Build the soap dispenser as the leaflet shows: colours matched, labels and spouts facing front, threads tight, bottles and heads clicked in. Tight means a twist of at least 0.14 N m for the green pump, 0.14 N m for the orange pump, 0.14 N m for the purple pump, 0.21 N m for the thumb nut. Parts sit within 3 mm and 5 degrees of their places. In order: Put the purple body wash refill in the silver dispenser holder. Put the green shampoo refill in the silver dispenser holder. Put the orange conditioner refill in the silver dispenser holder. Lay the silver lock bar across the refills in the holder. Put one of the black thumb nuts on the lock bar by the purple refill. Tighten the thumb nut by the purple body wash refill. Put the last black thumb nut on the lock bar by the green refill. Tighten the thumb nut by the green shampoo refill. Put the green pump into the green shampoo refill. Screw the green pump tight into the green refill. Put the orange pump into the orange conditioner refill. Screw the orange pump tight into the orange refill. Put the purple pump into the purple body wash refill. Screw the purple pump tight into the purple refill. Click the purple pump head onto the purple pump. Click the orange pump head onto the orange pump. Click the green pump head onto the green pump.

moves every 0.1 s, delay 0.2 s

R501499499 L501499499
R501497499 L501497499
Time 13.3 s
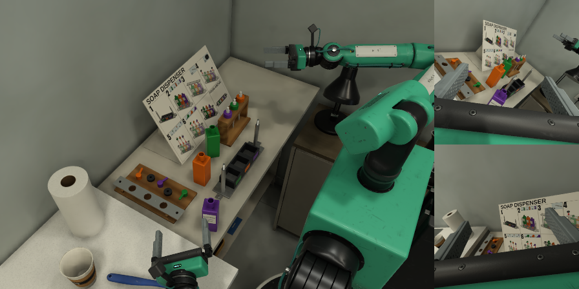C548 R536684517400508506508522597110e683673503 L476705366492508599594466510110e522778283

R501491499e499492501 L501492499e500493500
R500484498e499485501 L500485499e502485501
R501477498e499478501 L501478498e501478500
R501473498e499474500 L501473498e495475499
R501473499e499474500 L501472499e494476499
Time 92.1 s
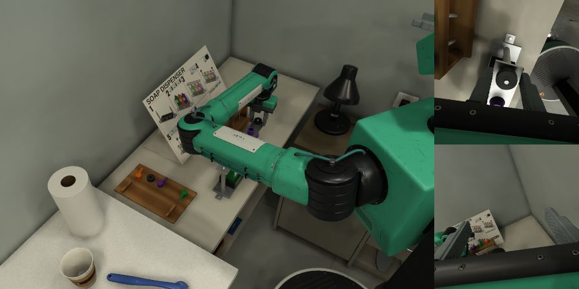C548 R658653529423508563563522574110e769642431 L536749505500600499598500480040e484687428

L500499499501439500500e502506500
L500499499500439500500
L500499499500440500500
L499499499500440500500
L499499498500439500500
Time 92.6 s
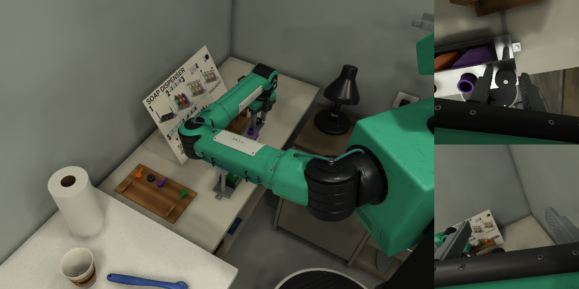C548 R658653529423508563563522574110e769642431 L536749505500600499564501577040e485691427

L499499498500439500500
L500500499501440500500
L500500499501448500460
L500499499500488500500
L500499498500532500500
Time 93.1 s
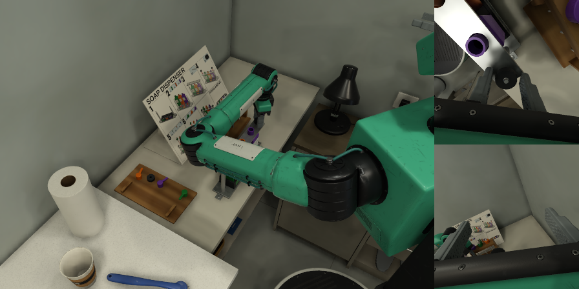C548 R658653529423508563563522574110e769642431 L536749505500600500465500594038e486696426

L499499499500555500500
L499499499500561500500
L499499499500561500500
L499499500500561500500
L499499500500560500500
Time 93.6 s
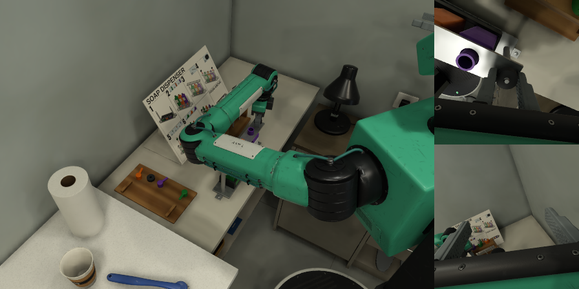C548 R658653529423508563563522574110e769642431 L536749505500600499546501589029e485692426

L499499500500561501500
L499499500500561501500
L499499500500561500500
L500499500500561500500
L500499500500561500500
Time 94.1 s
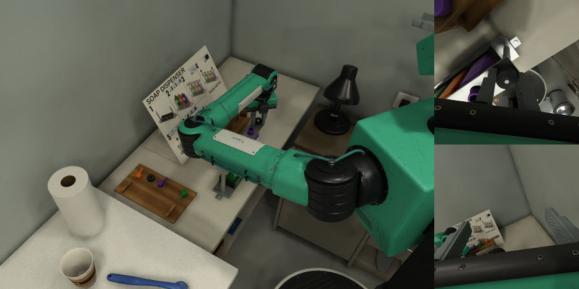C548 R658653529423508563563522574110e769642431 L536749504500600499600500501029e484687427

L500499500500560500500
L500499500501560500500
L500499500501561500500
L501499500500561500500
L501499500500560500500
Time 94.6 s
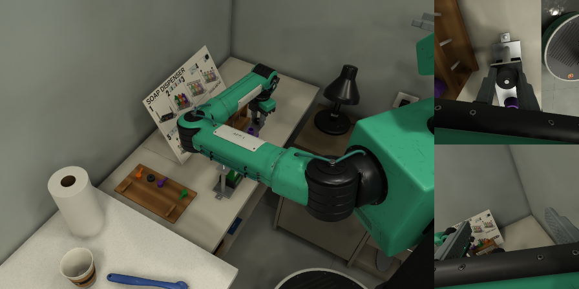C548 R658653529423508563563522574110e769642431 L536749505500600499546499411029e483683428

L501499499500561500500
L501499499500561500500
L501499499500561500500
L501499499500561500500
L501499498500561500500
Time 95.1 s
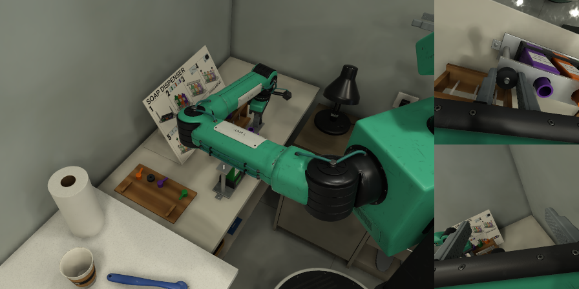C548 R658653529423508563563522574110e769642431 L536749505499600499443499418029e483680429

L501499498500561500500
L501499498500560500500
L500499498500561500500
L500499498500557500500e501492503
L500499498500536500500
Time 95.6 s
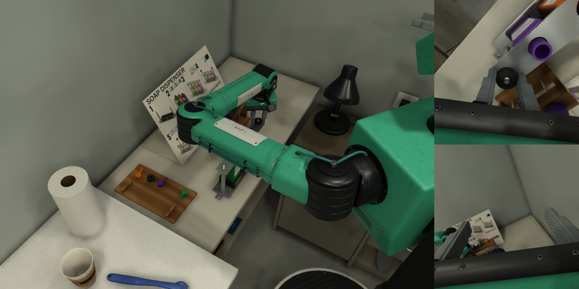C548 R658653529423508563563522574110e769642431 L536749505500600500401500513029e483677430

L500499498500514500500
hold
hold
L500499498500476500511
L500499498500452500500
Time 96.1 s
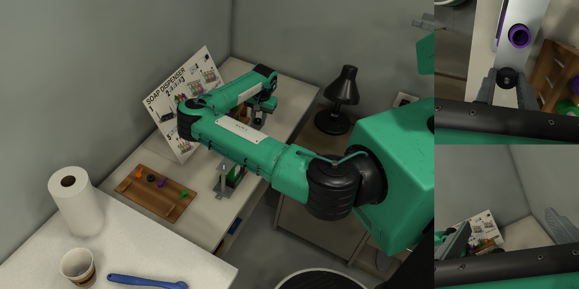C548 R658653529423508563563522574110e769642431 L536749505500600500410500544029e483675430

L500499498500440500500
L499499499500439500500
L499499499500439500500
L499499499500439500500
L499499498500439500500
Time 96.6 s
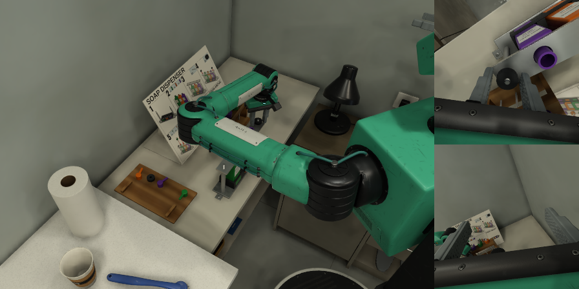C548 R658653529423508563563522574110e769642431 L536749505500600499414499450040e483678430

L499499498501439500500
L500499499501440500500
L500500499500440500500
L499500499500439500500
L499499499501439500500
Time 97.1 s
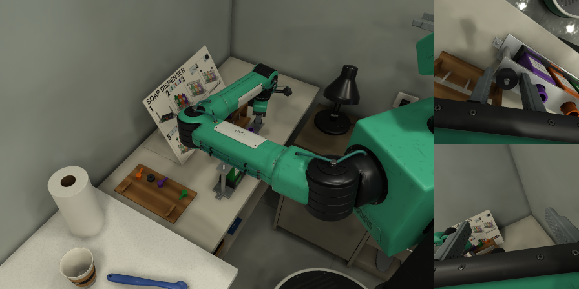C548 R658653529423508563563522574110e769642431 L536749505499600499505499400040e484682429

L500499498501439500500
L500499498501440500500e501505499
L500499499501440500500
L500499499501439500500
L500500498500439499500
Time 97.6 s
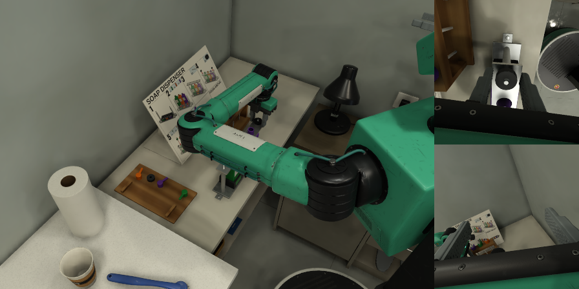C548 R658653529423508563563522574110e769642431 L536749505499600499591500458040e484685428

L499499498500440499500
L499499499500440500500
L500499499500440500500
L500499499500440500500
L499499499501440500500
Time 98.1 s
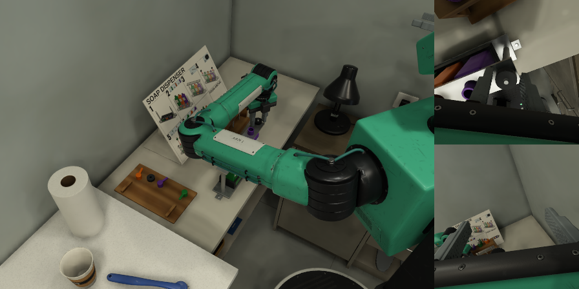C548 R658653529423508563563522574110e769642431 L536749505500600499579500562040e485690427

L500500499500439500500
L499499499500439500500
L500499499500440500500e504508500
L499499498500448500460
L500500498500488500500
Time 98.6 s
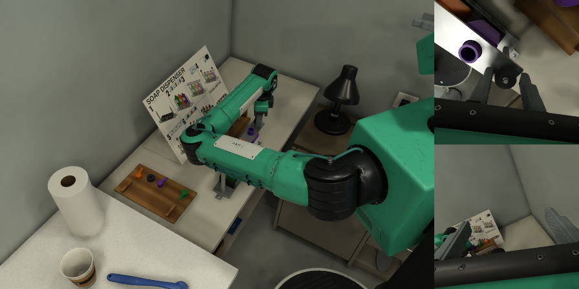C548 R658653529423508563563522574110e769642431 L536749505500600499482501598040e486695426

L500500498500532500500
L499500499500556500500
L499500499500560500500
L499500499500561500500
L499500500500561500500
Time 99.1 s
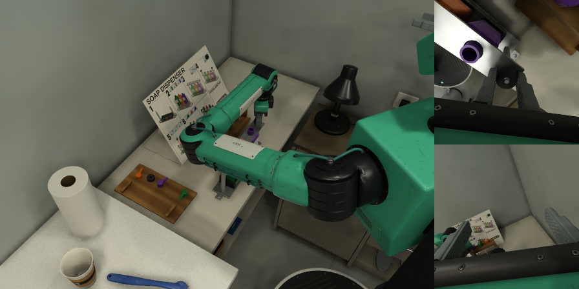C548 R658653529423507563563522574110e769642431 L536749505500600499525501597029e485693426

L499500500500561500500
L499500500500561500500
L500500500500561500500
L500500500500560501500
L500500500500561500500
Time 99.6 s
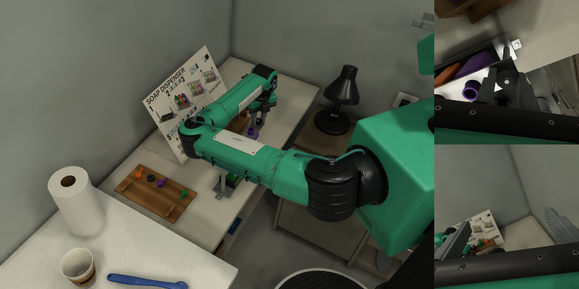C548 R658653529423508563563522574110e769642431 L536749505500600499598500522029e484688427

L500500500500561500500
L500500500500561500500
L500500500500561500500
L500500500500561500500
L500500500500561500500
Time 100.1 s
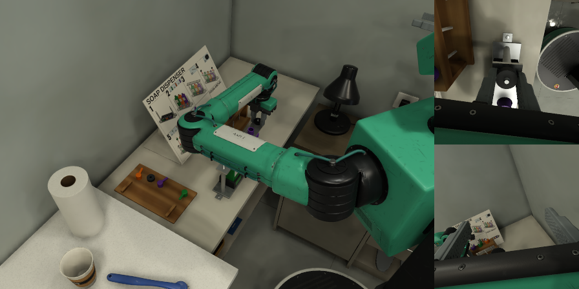C548 R658653529423508563563522574110e769642431 L536749505500600499565499424029e484683428

L501500499500560500500
L501500499500560500500
L501500499500561500500
L501500499500561500500
L501500499500561500500
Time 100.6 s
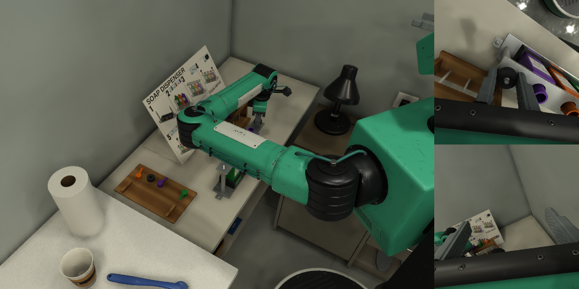C548 R658653529423508563563522574110e769642431 L536749505499600499463499407029e483680429

L501500499500561500500
L500500499500561500500
L500500498500561500500
L500500498500561501500
L500500498500557501500
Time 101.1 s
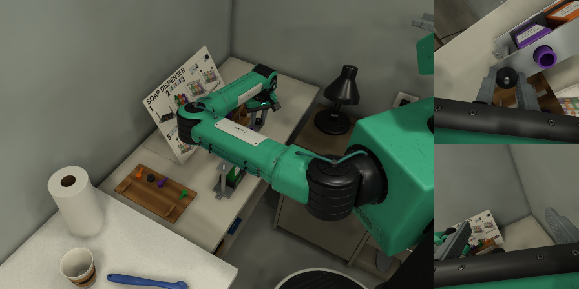C548 R658653529423508563563522574110e769642431 L536749505500600500400500491029e483677430

L500500498500536501500
L500500498500514501500
hold
hold
L500500498500476500511
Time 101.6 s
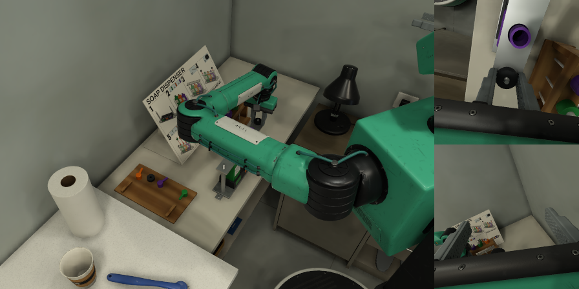C548 R658653529423508563563522574110e769642431 L536749505500600500410500544029e483676430

L500500498500451500500e502502502
L499499499500439501500
L499498499500439501500
L499499499500440500500
L499500499501440500500
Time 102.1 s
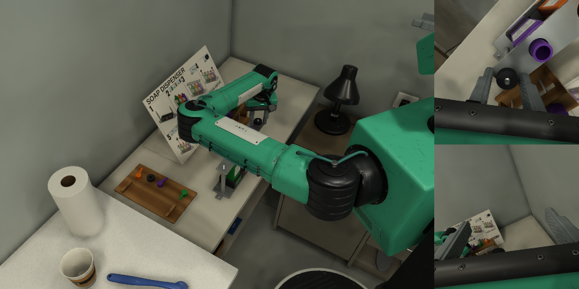C548 R658653529423508563563522574110e769642431 L536749505499600499405499469040e483677430

L499499499501440500500
L500499498501439500500
L500499499501439499500
L500500499500440499500
L499499498500440500500
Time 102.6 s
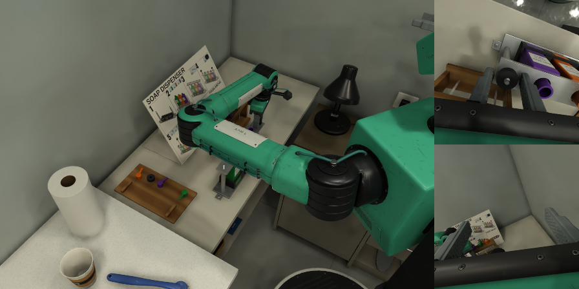C548 R658653529423508563563522574110e769642431 L536749505499600499484499401040e483681429

L499499498500439500500
L500499499501439500500
L500499499501440500500e502505501
L500499499500440500500
L499499499500439500500
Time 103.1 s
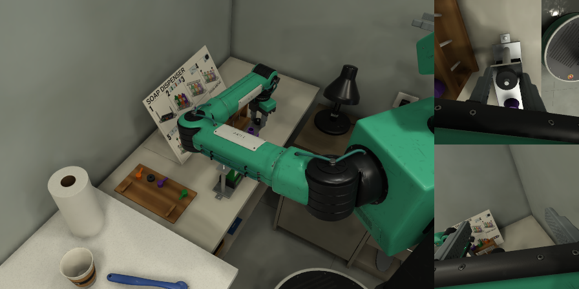C548 R658653529423508563563522574110e769642431 L536749505500600499580500440040e484684428

L499499499500439500500
L500500498501440500500
L500499498501440500500
L500499498500440500500
L499499499500439500500
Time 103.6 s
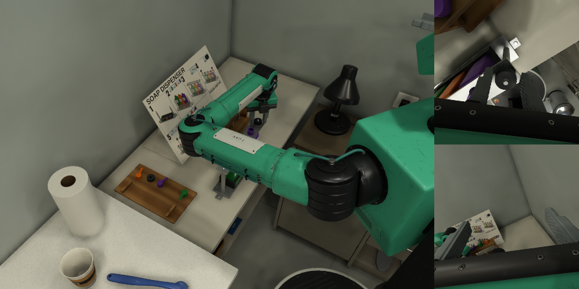C548 R658653529423508563563522574110e769642431 L536749505500600499590500543040e484689427

L499500499500439500500
L500500499501439500500
L500499499501440500500
L500499498500440500500
L500499498500448500460e503507499
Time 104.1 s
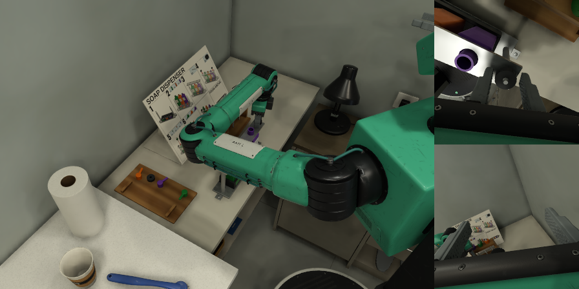C548 R658653529423508563563522574110e769642431 L536749505500600500503500600040e486694426

L499500499500489500500
L499500499500533500500
L499500499500557500500
L499500499500562500500
L499500500500562500500
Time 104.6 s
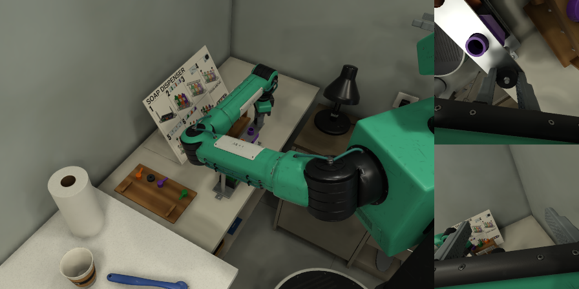C548 R658653529423507563563522574110e769642431 L536749505500600499505501600029e486694426

L499500500500562500500
L499500500500562500500
L499500500500562500500
L499500500500562501500
L499500500500562501500
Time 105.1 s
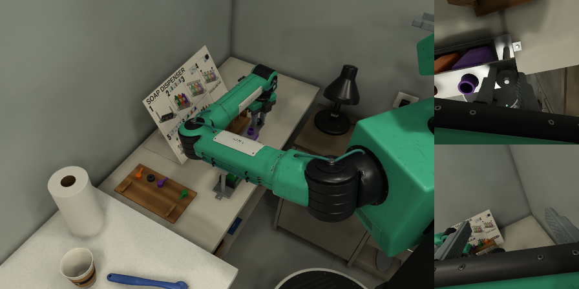C548 R658653529423508563563522574110e769642431 L536749504500600499592500540029e484688427

L500500500500562501500
L500500500500562500500
L500500500500562500500
L500500500500562500500
L501499500500562500500
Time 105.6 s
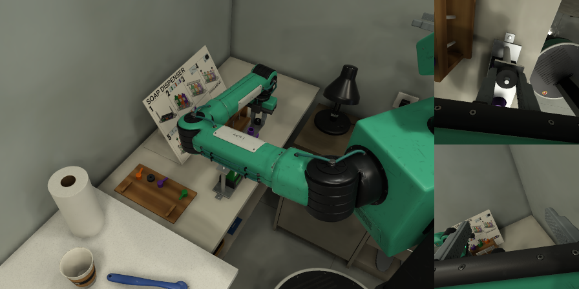C548 R658653529423508563563522574110e769642431 L536749504500600499577499436029e484684428

L501499500500562500500
L501499500500563500500
L501499499500561500500
L501499499500551500500
L501499499500537500500
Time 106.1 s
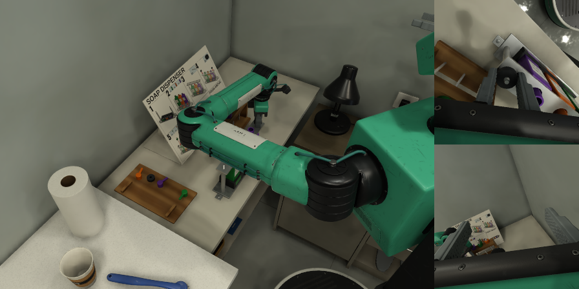C548 R658653529423508563563522574110e769642431 L535749505499600499478499402029e483680429

L501499499500521500500
hold
hold
hold
L500499500500512500500
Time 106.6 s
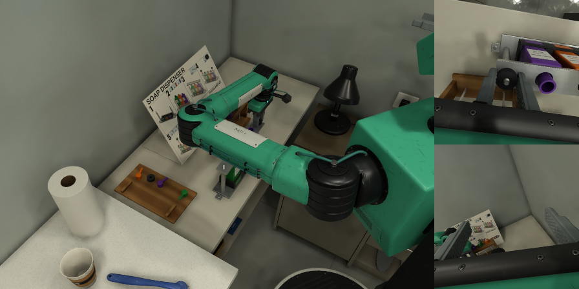C548 R658653529423508563563522574110e769642431 L536749505499600499446499416028e483679429

L500499500500522500500
L500499500501518500500
hold
L500499499
hold
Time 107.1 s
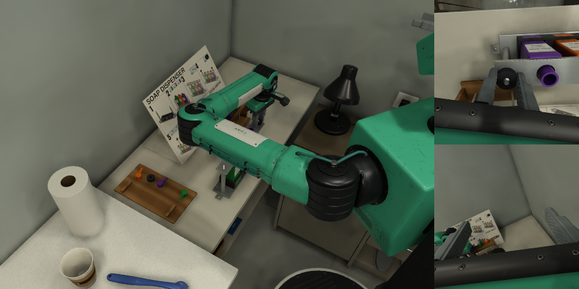C548 R658653529423508563563522574110e769642431 L536749505499600499430499428027e483679429

L500499499500501500513
hold
hold
hold
hold
hold
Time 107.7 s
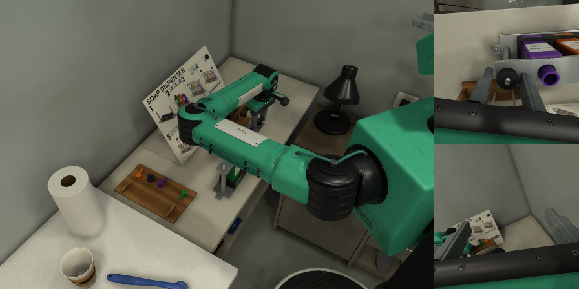C548 R658653529423508563563522574110e769642431 L536749505499600499429499429040e483679430

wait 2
L499500498
hold
L499499498
L499499498
hold
L499497498
L498484498500499499500
L495471497500496499500
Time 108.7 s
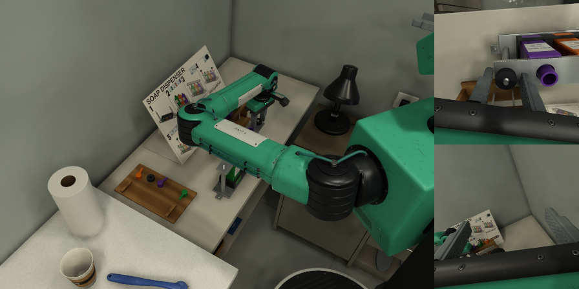C548 R658653529423508563563522574110e769642431 L536749505499600499429499429040e483679429

L481466491501483500500
L466472484500468500503e480485478
L454489479500456500500e476492469
L449507477500451500500
L447518476500450500500
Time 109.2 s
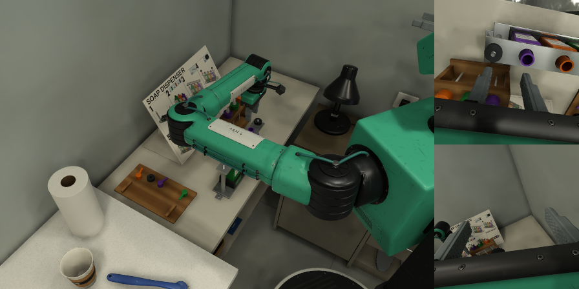C548 R658653529423507563563522574110e769642431 L524737499499600500463500407043e475672420

L448519476500450500503
L448519476500449500500
L448519476500449500500
L448519476500449500500
L447520476500449500503
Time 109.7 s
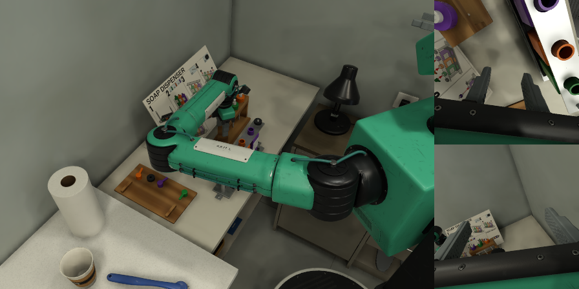C548 R658653529423508563563522574110e769643431 L496747487500600499551499414046e465677401

L447519476501450500500
L448519477501450500500e493502474
L449519476500449500500
L448518477500449500503
L448519476500450501500
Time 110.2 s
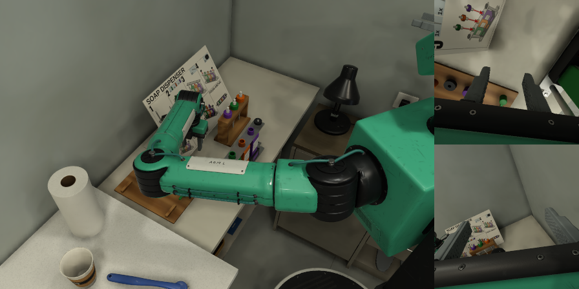C548 R658653529423508563563522574110e769642431 L469757475501600499599499489049e461679385

L448519476500450501500
L450518477500450500500
L453517479500454500500
L462513483500463501500
L474509488500474501503
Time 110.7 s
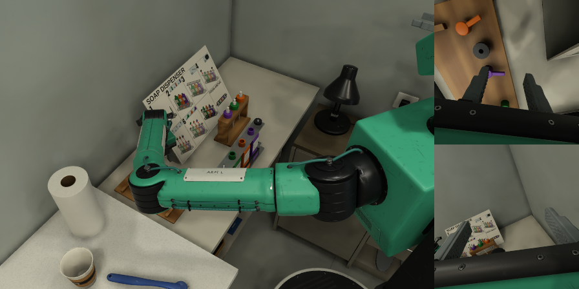C548 R658653529423508563563522574110e769642431 L443767463501600499571500571052e460682377

L487504494501487501500
L496501497
L500499498500500500500
hold
hold
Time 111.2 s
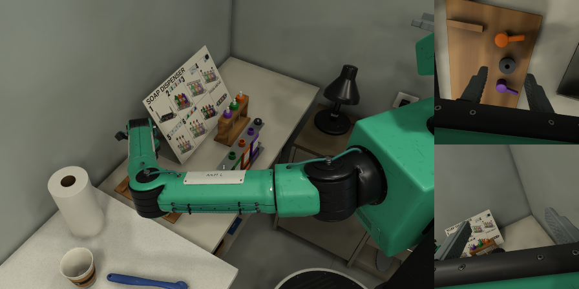C548 R658653529423508563563522574110e769642431 L435770460501600500552500586055e460683376

hold
hold
L501499500
L502499500
L502499500
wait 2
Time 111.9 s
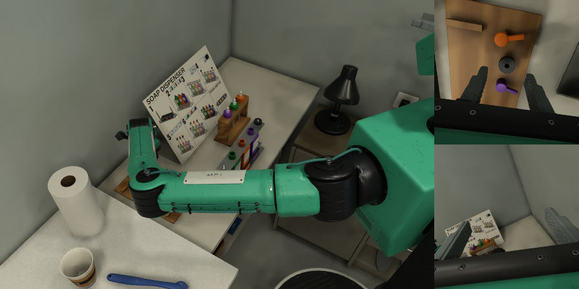C548 R658653529423508563563522574110e769642431 L436770460501600499552500586055e460683376

L501508499
L501518499500499501500
L501523499
L500522500e503506511
L500518499e503506509
L501513500
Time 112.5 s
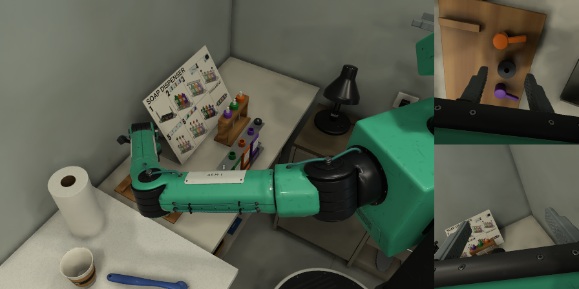C548 R658653529423508563563522574110e769642431 L436777461500600499551501586055e461686379

L501507499
hold
hold
L500498499500500500460
L500499499500500500460
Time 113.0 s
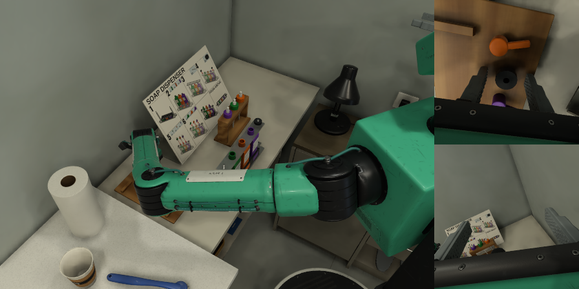C548 R658653529423508563563522574110e769642431 L436783460500600499551501586055e462688380

L500499499500500500460
L501499499500500500466
hold
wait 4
L501484499
L502468499
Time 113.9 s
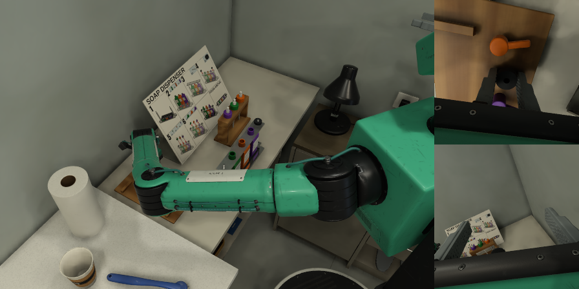C548 R658653529423508563563522574110e769642431 L436783460500600499551501586029e462688380

L508452498501496500500
L519446496500492500500
L532447493500486500500
L544455492500481499500
L554466490500477499500
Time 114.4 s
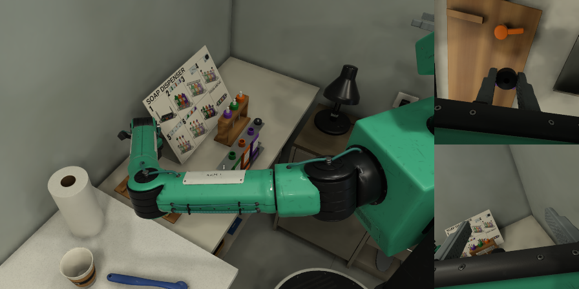C548 R657653529423508563563522574110e769642431 L441763460499600500544501590029e459678371

L560474489499474499500
L562479489500473499500
L562481489500473499500e499494497
L563482488500472499500
L563481489500472499500
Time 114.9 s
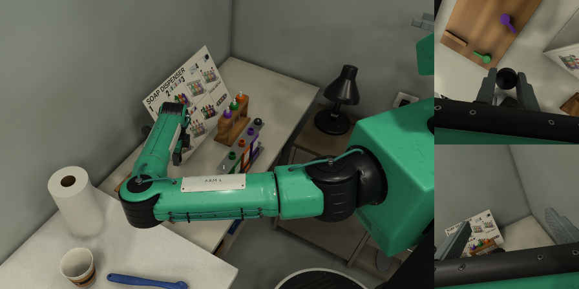C548 R658653529423508563563522574110e769642431 L469747455499600500502500600029e458674364

L562482489500473499500
L558486490500475499500
L541498492499482499500
L524510495499490499500
L510511497500495499500
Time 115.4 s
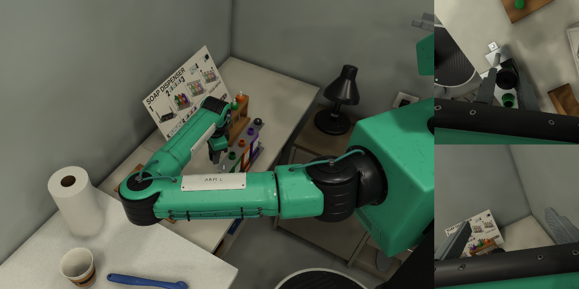C548 R658653529423508563563522574110e769642431 L500739450498600500457499590029e458675368

hold
hold
hold
hold
L500501500
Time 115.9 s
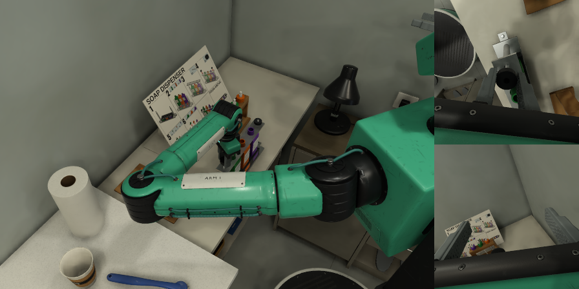C548 R658653529423508563563522574110e769642431 L503742449499600500451500587029e458676369

L499503500499501499500
L499505499
L500505499
L500505499
L500505499
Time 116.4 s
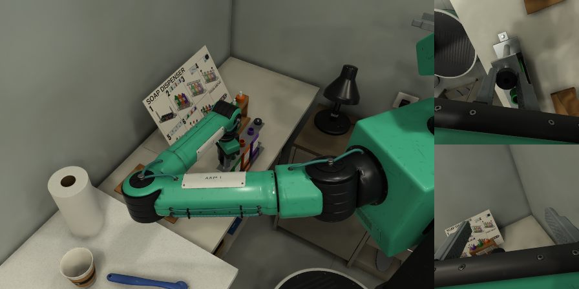C548 R658653529423508563563522574110e769642431 L503744450500600499452501588029e458677369

L501505499
L501504499
L500504499
L500505499
L500505499
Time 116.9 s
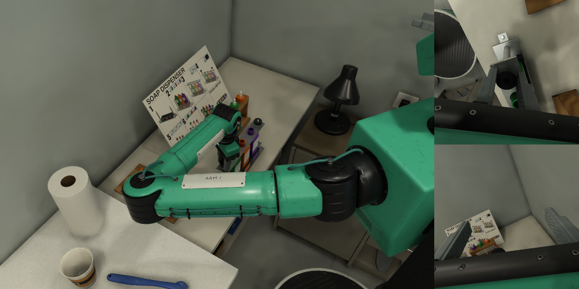C548 R658653529423508563563522574110e769642431 L503746450500600499452501588029e459678369

L500505499
L500505499
L500499499
hold
hold
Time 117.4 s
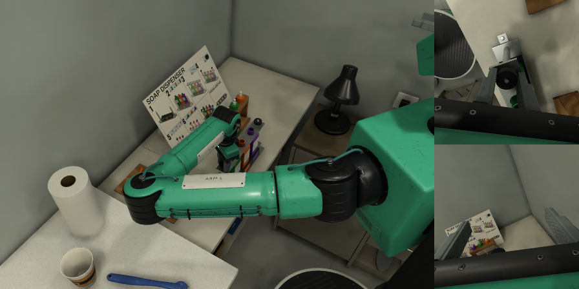C548 R658653529423507563563522574110e769642431 L503748450500600499452501588028e459679369

hold
hold
hold
L501499499500524500500
L501499499500548500500
L501499499500559500500
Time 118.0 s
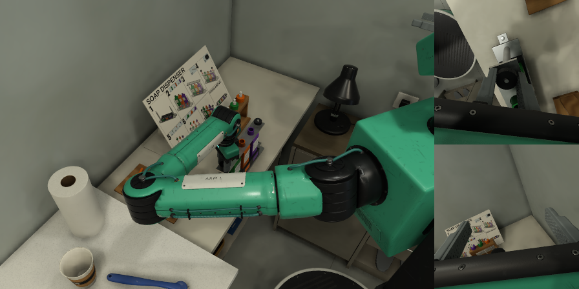C548 R658653529423508563563522574110e769642431 L503748450500600499454501589028e459679369

L501499499500559500500e499494503
L501499499500560500500
L501499499500560500500
L501499499500559500500
L501499499500559500500
